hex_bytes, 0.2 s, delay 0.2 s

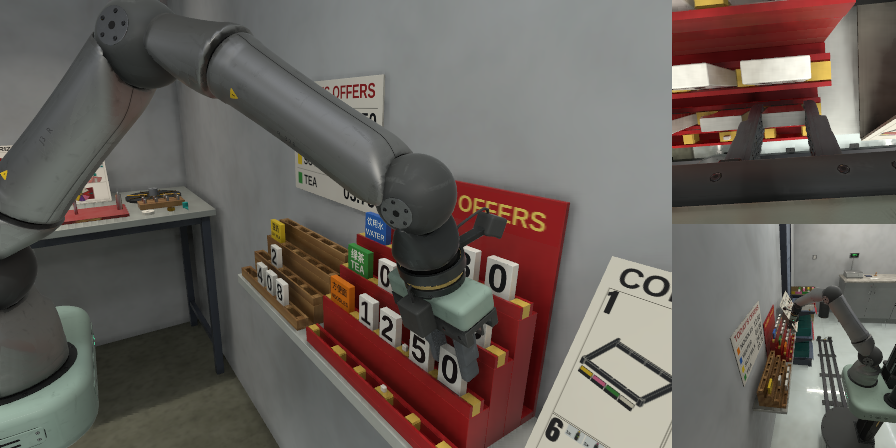R 140 291 415, 29 94 18, 53 0 -85, 35. Base. Camera 408, 0 28 96, 100 0 0

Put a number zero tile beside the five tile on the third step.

800800800800800800C3A800800800
